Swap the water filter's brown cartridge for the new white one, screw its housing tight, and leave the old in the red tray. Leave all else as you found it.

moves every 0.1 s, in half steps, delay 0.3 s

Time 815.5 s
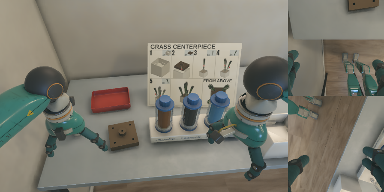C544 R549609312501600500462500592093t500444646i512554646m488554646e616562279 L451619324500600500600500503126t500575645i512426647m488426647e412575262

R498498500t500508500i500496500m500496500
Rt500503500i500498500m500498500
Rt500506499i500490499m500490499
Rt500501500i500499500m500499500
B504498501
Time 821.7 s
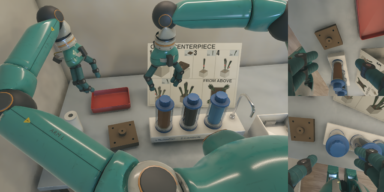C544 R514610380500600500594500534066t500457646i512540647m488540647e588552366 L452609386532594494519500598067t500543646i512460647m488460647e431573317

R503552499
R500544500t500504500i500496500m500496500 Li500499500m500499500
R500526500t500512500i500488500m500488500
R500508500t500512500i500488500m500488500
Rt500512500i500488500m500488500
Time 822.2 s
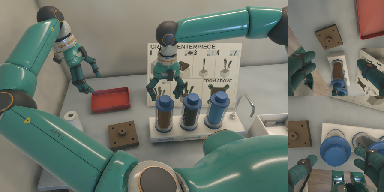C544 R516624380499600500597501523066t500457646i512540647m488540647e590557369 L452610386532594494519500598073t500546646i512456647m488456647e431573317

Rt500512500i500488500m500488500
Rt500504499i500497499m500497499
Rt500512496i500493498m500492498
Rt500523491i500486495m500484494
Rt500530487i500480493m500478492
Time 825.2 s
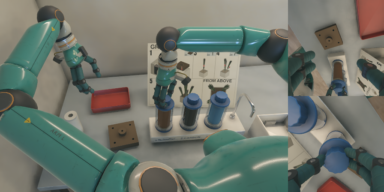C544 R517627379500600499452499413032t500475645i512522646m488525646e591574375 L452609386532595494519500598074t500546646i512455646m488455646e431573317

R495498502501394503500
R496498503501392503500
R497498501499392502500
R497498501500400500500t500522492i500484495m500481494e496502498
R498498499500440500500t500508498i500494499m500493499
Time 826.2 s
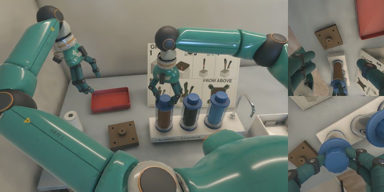C544 R516626380500600500592500460034t500473645i512523646m488526647e590578375 L452609386532595494519500598074t500546646i512455646m488455646e431573317

R500500500501608498500i500510500
R500500500501608498500i500506500m500503500
R502500501500608500500i500502500e503488499
R500500500500608500500
R500500500501610498500i500499500
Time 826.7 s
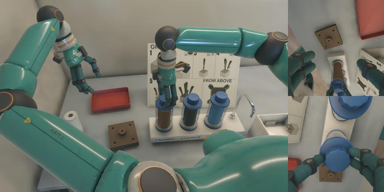C544 R516626379500600500522500402048t500467645i512532647m488533647e590576375 L452609386532594494519500598074t500546646i512455646m488455646e431573317

R500500500501608498500t500499500
R500500500501608498500e501486498
R500500500500608500500
R500500500500608500500
R500500500501608498500e500486496
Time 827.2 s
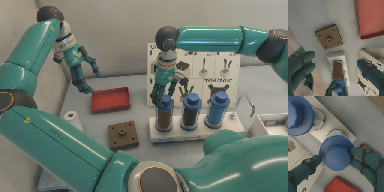C544 R516626380500600500427500432050t500466645i512534646m488533647e591574375 L452610386532594494519500598074t500546646i512455646m488455646e431573317

R500500500501608498500
R500498500500608500500
R500500500500608500500e502484496
R502500501501608498500
R500500500501610498500
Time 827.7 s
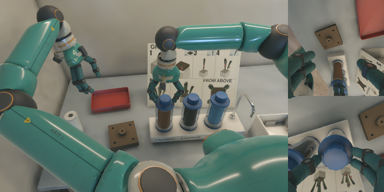C544 R516626379500600500404500527051t500466645i512533647m488533647e591570374 L452609386532595494519500598074t500546646i512455646m488455646e431573317

R500500500500610500500e498484495
R500500500500608500500
R500498500501608498500
R500502500501608498500e496482494
R500500500501608498500
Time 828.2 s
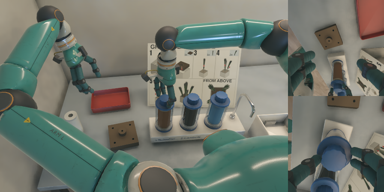C544 R516626379500600500475500597051t500466645i512533647m488533647e591566373 L452609386532594494519500598074t500546646i512455646m488455646e431573317

R500500500500608500500
R500498500500600500500t500504500i500496500m500495499e498478490
R500498500500562500500t500511500i500488500m500487499
Rt500511500i500488500m500488500
R500502500t500505500i500496500m500497500
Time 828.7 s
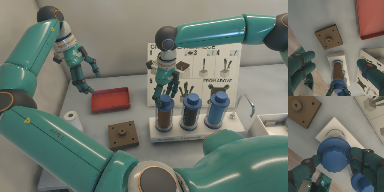C544 R516626380500600499570500571051t500466645i512533647m488533647e590562371 L452610386532594494519500598074t500546646i512455646m488455646e431573317

Rt500506498i500498499m500498499
Rt500518493i500491496m500488495
Rt500528487i500482492m500479492
R502500501501492498500i500483493
R502500501500454500500t500530487i500480493m500477492
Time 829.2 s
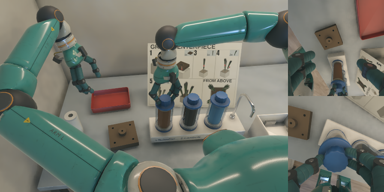C544 R516626379499600499587501549035t500472645i512524646m488525646e590559370 L452610386532594494519500598074t500546646i512455646m488455646e431573317

R504500502499412502500t500529488
R504498502499394502500
R503498504502390501500e504514506
R505500504502390501500
R505500504500390500500
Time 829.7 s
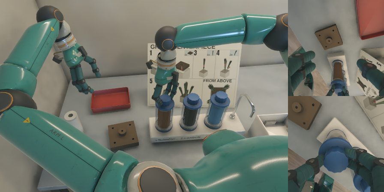C544 R516626379500600499558501582032t500474644i512522645m488524646e590562371 L452609386532594494519500598074t500546646i512455646m488455646e431573317

R505500504500390500500e504516506
R504500506499390502500
R505498507499390502500
R505500507500390500500e502512505
R503500508500390500500e501508503
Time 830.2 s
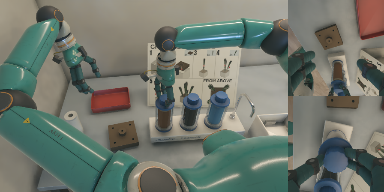C544 R516626379500600500459500591032t500474644i512522645m488524646e590566373 L452609386532594494519500598074t500546646i512455646m488455646e431573317

R503500508500390500500
R503500508499390502500
R502500510499390502500
R500500509500390500500e499508502
R500500509502390501500e500504500
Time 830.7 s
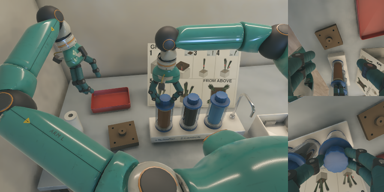C544 R516626378500600499401500511032t500474644i512522645m488524646e591570374 L452609385532595494519500598074t500546646i512455646m488455646e431573317

R498500508501390503500e500508500
R498500508499390502500e499510502
R498500508499390502500e497510501
R497500507499390502500e497510501
R497500505501390503500
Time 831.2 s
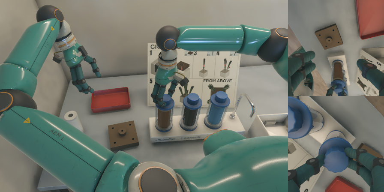C544 R517626379500600499440499420032t500474644i512522646m488524646e591573375 L452609385532595494519500598074t500546646i512455646m488455646e431573317

R496500503501390503500i500479492m500475491
R496500503502390501500
R496500503500390500500
R499500502499390502500e497502501
R499500502499398502500t500521492i500484495m500481494
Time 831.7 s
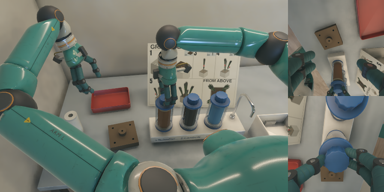C544 R517626379500600500537500407032t500475644i512523646m488525646e591576375 L452610386532595494519500598074t500546646i512455646m488455646e432573317

R499500502500438500500t500508498i500494499m500493499
R500500500500488500500t500499500i500501500m500501500
R500500500502542501500t500498500i500502500m500502500
R500502500500582500500t500497500i500503500m500503500
R500500500500598500500t500497500i500504500m500504500e501490498
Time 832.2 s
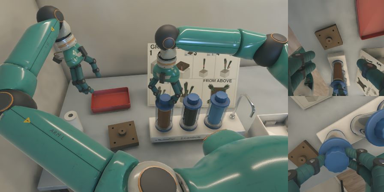C544 R516625379500600499592500461033t500474645i512523646m488526646e590578375 L452609386532594494519500598074t500546646i512455646m488455646e431573317

R500500500501602498500t500494500i500508500m500506500
R500498500501602498500
R500502500500602500500t500496501m500503500
R500500500500602500500e502488501
R500500500501602498500
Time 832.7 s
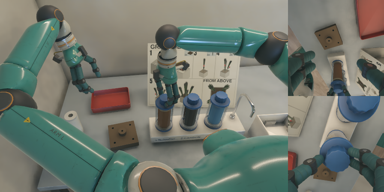C544 R516625379500600500536500407045t500468645i512530646m488532647e590576375 L452609386532595494519500598074t500546646i512455646m488455646e432573317

R500500500501602498500
R500500500500602500500
R500500500500602500500e502488496
R500500500501594498500t500504500i500497500m500496500
R500498500500558500500t500512500i500489500m500488500
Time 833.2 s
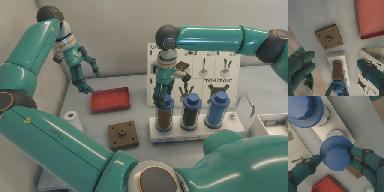C544 R516625380500600500443500418051t500466646i512533646m488533647e590574375 L452609386532594494519500598074t500546646i512455646m488455646e431573317

R500502500498512499500t500512500m500488500
R500500500500458500500t500507500i500489500m500490500
R500498500499416502500t500507498i500495499m500496499
R500498500499400502500t500519492i500486495m500488495e501504503
R502498501500398500500t500529486i500478492m500480492
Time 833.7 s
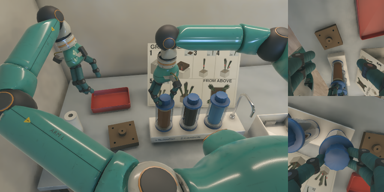C544 R516625380500600500411500454035t500474646i512527647m488525647e591572374 L452610386532594494519500598074t500546646i512455646m488455646e432573317

R502496501500398500500i500477491m500479491
R503494499500398500500t500529487i500474491m500476491
R504494500499398502500e502502501
R504494500499398502500
R505494503502398501500
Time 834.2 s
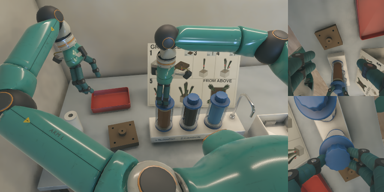C544 R516625380500600499485499401032t500476645i512527646m488524646e590575375 L452610386532594494519500598074t500546646i512455646m488455646e431573317

R505494503502398501500
R507494503500398500500e502500501
R505494504499406502500e504498502
R500496500499442502500
R498494499500480500500
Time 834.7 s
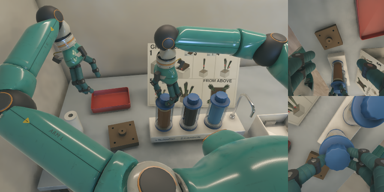C544 R516625379500600500574500432032t500476645i512527646m488524646e590577375 L452609386532594494519500598074t500546646i512455646m488455646e431573317

hold
hold
R502498501
hold
R500492500
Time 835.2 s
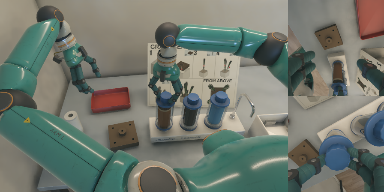C544 R516624379500600500593500463032t500476645i512527646m488524646e590577375 L452609386532594494519500598074t500546646i512455646m488455646e431573317

R497464496
R498430495
R497412496
R500410500
R500408500e487446476
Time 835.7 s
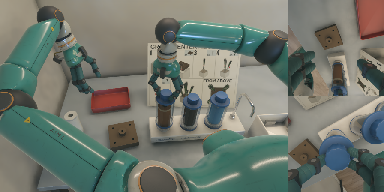C544 R516618379500600500593500463032t500476645i512527646m488524646e590575375 L452610386532594494519500598074t500546646i512455646m488455646e431573317

R501408503e490436471
R507416514500504500500e492436470
R515432534500510500500e495454478 L507502499
R529450560500514500500e503474490 L537506498501500503500
R542470580500516500500e509490500 L570512493500500504500
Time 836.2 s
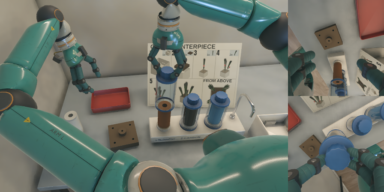C544 R516593380500600500593500462032t500476645i512527646m488524646e586560369 L452609386532594494519500598074t500546646i512455646m488455646e431573317

R556484582500516500500e521498508 L593514491500500504500
R566494576502516501500e533500514 L603512489502500505500
R576504569501516498500e549506519 L605516488502500505500
R582510559501516498500e563508526 L604516490500500504500
R589516547500516500500e581514530 L604518490499500506500
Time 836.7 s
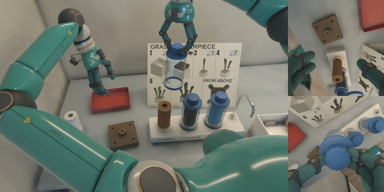C544 R527583398500600499586500450032t500476645i512527646m488524646e588554367 L468612384529596494519500598074t500546646i512455646m488455646e431573317

R595514534502516501500e591512523 L604514490502500505500
R599514521503516499500e599504512 L605514488502502505500
R598516509500516500500e600498504 L602516487500502504500
R588520502498514499500e590502501 L589516489500500504500
R572514497498512499500e574504498 L574512493
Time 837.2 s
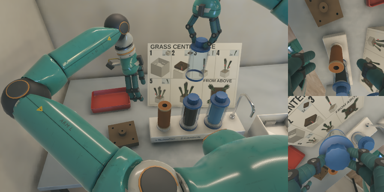C544 R552587411499600500578501437032t500476645i512527646m488524646e607556374 L497617381522597496519500598074t500546646i512455646m488455646e436573325

R539508497 L542508496499500502500
L512500499
R498498499i500473490
hold
L500504500
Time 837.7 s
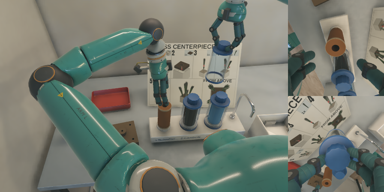C544 R570591411499600500571500429032t500476645i512527646m488524646e629557374 L516620379519598496520501598074t500546646i512455646m488455646e446572336

L503524499501500498500
L501548498
L499558497
L501558498
L503554499
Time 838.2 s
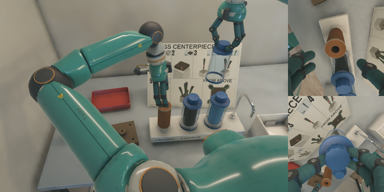C544 R570591411500600500571500430032t500476645i512526646m488524646e629557374 L516623379520598496520500598074t500546646i512455646m488455646e445573336

L500546500t500496500i500504500m500504500e497516501
L500526500t500489500i500512500m500512500
L498508499t500489500i500512500m500512500
Lt500488500i500512500m500512500
L500500500t500488500i500512500m500512500
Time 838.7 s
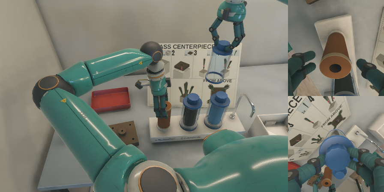C544 R570591411500600500571500430032t500476645i512526646m488524646e629557374 L516638379520598496520500598071t500544646i512457646m488457646e444580337

Lt500494500i500504500m500504500
Lt500493498i500505499m500505499
Lt500481493i500513496m500514496
Lt500471488i500522493m500523493
L500496500t500471488i500523493m500524492
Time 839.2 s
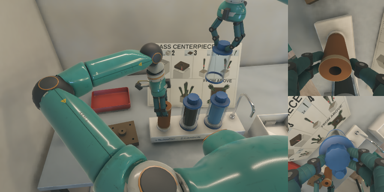C544 R570590411500600500571500430032t500476645i512526646m488524646e629557374 L516638379520598496520500598044t500531646i512471647m488470647e444580337

L499474502500498500500t500470488i500525492m500526492
L496452505500496500500
L476460517500486500500
L457480535500474500500
L446494543500468500500
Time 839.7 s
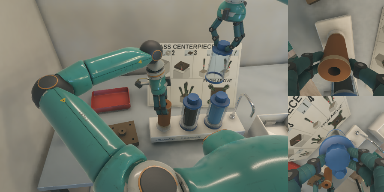C544 R570591411500600500571500430032t500476645i512526646m488524646e629557374 L516634379520598496519500598040t500528645i512472646m488471646e444579336

L442500548500464500500
L442504548500464500500
L440504547500466500500
L440506547502466501500
L442508548502464501500
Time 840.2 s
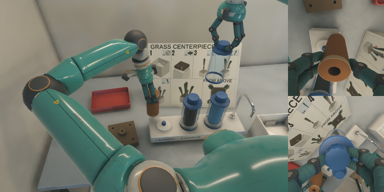C544 R570591411500600500571500430032t500476645i512526646m488524646e629557374 L503631390520598501492500600040t500528645i512472646m488471646e442577333

Rt500528488 L442508548500464500500
L441508549499464502500
L442508548501466503500
L442508548502466501500
L442508548500464500500
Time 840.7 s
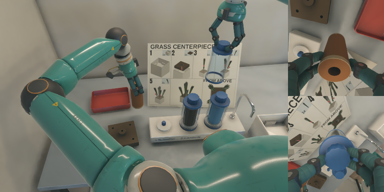C544 R570590411500600500571500430032t500476645i512526646m488524646e629557374 L487632403519598508459501591040t500528645i512472646m488471646e440579332

L442510548500464500500
L442510548502464501500
L443510546501466503500
L447508546501468503500
L454506540502472501500
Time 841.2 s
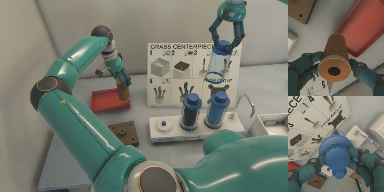C544 R570590411500600500571500430032t500476645i512526646m488524646e629557374 L470635417515598513431501572040t500528645i512472646m488471646e443581336

L472504522502482501500
hold
hold
L500498500
hold
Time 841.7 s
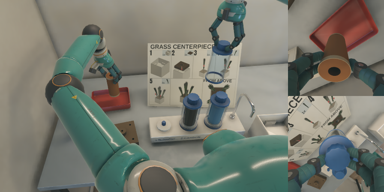C544 R570591411500600500571500430032t500476645i512526646m488524646e629557374 L459637426511598517416500554040t500528645i512472646m488471646e449583341

L502504501
L503524499t500471489m500527491
L501544498
L501550498
L500544500
L500534500
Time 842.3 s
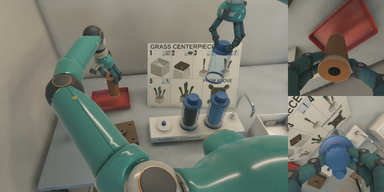C544 R570590411500600500571500430032t500476645i512526646m488524646e629557374 L459639426511598517416500554040t500528645i512472646m488471646e449584341

L498526499
L501514498
L501504498
hold
hold
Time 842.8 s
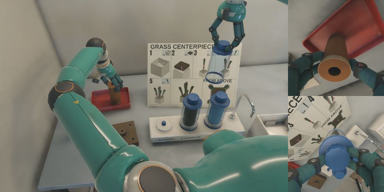C544 R570590411500600500571500430032t500476645i512526646m488524646e629557374 L459651426511598517416500554040t500528645i512472646m488471646e448589341

Lt500478493i500519495m500520494
Lt500492499i500506499m500507499
Lt500501500i500499500m500499500
L500498500t500502500i500498500m500498500
L500472500t500502499i500496500m500496500
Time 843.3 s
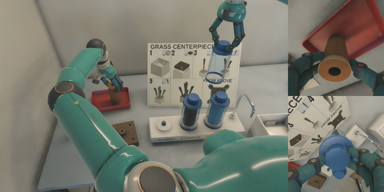C544 R570591411500600500571500430032t500476645i512526646m488524646e629557374 L459651426511598517416500554040t500529645i512472646m488471646e448589341

L496442498t500503499i500496500m500496500
Rt500527489i500472489 L485438486497498501500t500512500i500488500m500489500
L468458469495498502500t500514500i500486500m500487500
L448474451494496504500t500511501i500489500m500490500e468472465
L431478436491496505500e459474452
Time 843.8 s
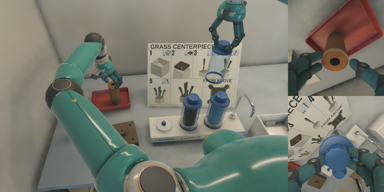C544 R570590411500600500571500430032t500476645i512526646m488524646e629557374 L459643426511598517416500554049t500533645i512468646m488467647e448586341

L423482430491496505500e457482446
L424492428489494504500
L425490429491494505500
L425490429491496505500
L424492428491496505500
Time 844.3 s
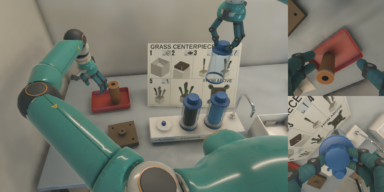C544 R570591411500600499571500430032t500476645i512526646m488523646e629557374 L441636410506599511414500550074t500546646i512456646m488456647e439580330

L424494431491496505500
L432496439491496505500
L445498449492496503500
L469498472
L491500491
